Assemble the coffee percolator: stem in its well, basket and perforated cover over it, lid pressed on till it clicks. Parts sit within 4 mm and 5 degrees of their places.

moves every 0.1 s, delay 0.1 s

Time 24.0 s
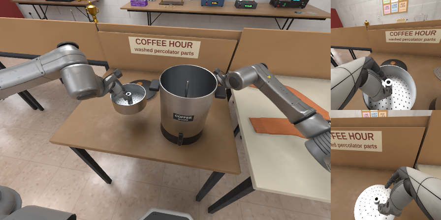C547 R554619401448584517532500595030t513518634i517583636m507547580r489543571e620589295 L461590364544588519538500407007t516467634i517435636m507452568r489453560e366557304

L499445502500505500500t501480494
L500445504500505500500t501480493
L502446505500505500500t501480493
L506447504500506500500t501480493
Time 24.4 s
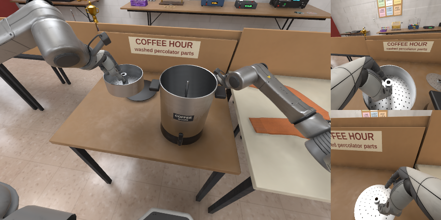C547 R554619401448584517532500595030t513518634i517583636m507547580r489543571e620589295 L461569365545588516532500405007t516467634i517435636m507451567r489453560e367546305

L516451502500506499500t501480493
L527456499500506499500t501480493
L538465495500507500500t501480493
L544471491501507500500t501480493
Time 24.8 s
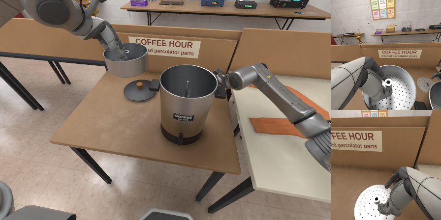C547 R554619401448584517532500595030t513518634i517583636m507547580r489543571e620589295 L474550365547588510521500402007t516467634i517435636m507451567r489453560e376540315

L548478488501506500500t501480493
L549482485500506500500t501480493
L550488484500507499500t501480494
L550492484501507499500t501480494
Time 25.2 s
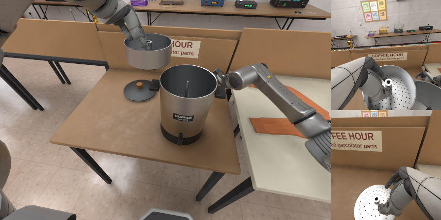C547 R554619401448584517532500595030t513518634i517583636m507547580r489543571e620589295 L495543359548588506512500401007t516467634i517435636m507451567r489453560e393535329

L550498483501506499500t501480493
L549503481500505500500t501480493e546501523
L544510482500505500500t501480493e541507519
L537517485500505499500t501480493e533509513
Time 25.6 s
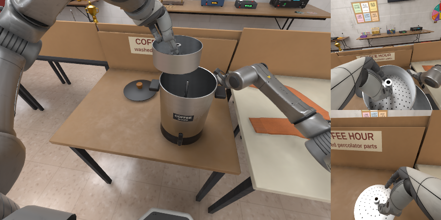C547 R553619401448584517532500595030t513518634i517583636m507547580r489543571e620589295 L515546351548588502504501400007t516467634i517435636m507451567r489453560e411534338

L522522490500503499500t501480493
L508523495t501480493
L500515498500501500500t500480493
L499505499t500480494
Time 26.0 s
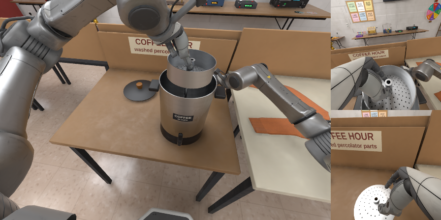C547 R554619400448584517532500595030t513519634i517583636m507547580r489543571e620589295 L519554350548588501502500400007t516467634i517435636m507451567r489453560e416539340

Lt500480494
Lt500480493
R499500499t501502500i500497500 Lt500480493
R496504500500500499500t501505500i500494500 L498499497501500499500t500480493
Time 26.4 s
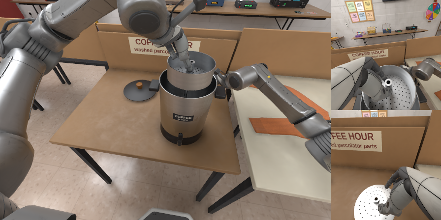C547 R553619401448584517532500595028t513520634i517581636m507547580r489543571e620589295 L519555350548588501502500400007t516467634i517435636m507451567r489453560e416539340

R492509501t501505500 L497500496501499498500t500480493
R489512502t501505500i500494500 L497503497501499498500t500480493i503520492
R489514503t501504500i500494500 L498506498t500480493
R490515503t501504500i500494500 L499509499t500480493
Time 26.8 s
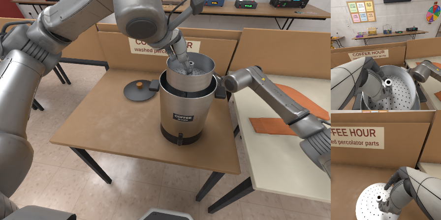C547 R550624402449584517532500595020t514525634i517574636m507547580r489543571e617592297 L519556349550587503503502400007t516467634i517435635m507451567r489453560e414541340

R492513502t501504500i500494500 L499510499t500480493
R494509501t501505500i500494500 L499510499t500480494
R496505500t501505500i500493500 L500511498t500480494
Rt501505500i501493500 L500517498t500480493
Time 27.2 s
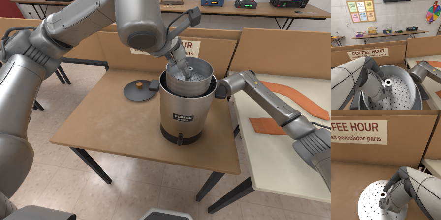C547 R547629403449584517532500595010t515531634i517567636m507547580r489543571e614594297 L519562349550587503503502400008t516467634i517436635m507451567r489453560e414544340

R499499499t500502500i500497499 L500522499t500479493
Rt500506498i501492497m500500499r500500499 L499526499t500479493
Rt501512497i502488496m500500496r500500497 L499527499t500480493
Rt501509497i502490497 L499526499t500480493
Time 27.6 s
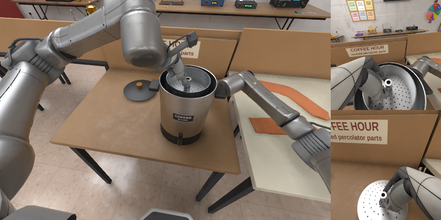C547 R547629403449584517532500595008t515531634i517565636m507547578r489544569e614594297 L519574349550587503503502400008t516467634i517436635m507451567r489453560e412550339

R500499499t501510497m500500496r500500497 L500523499t500480493
Rt501509498m500500497r500500497 L500517498t500480494
Rt501509498m500500497r500500497 L500511499t500480494
Rt501509498m500500497r500500497 L500505499t500480494
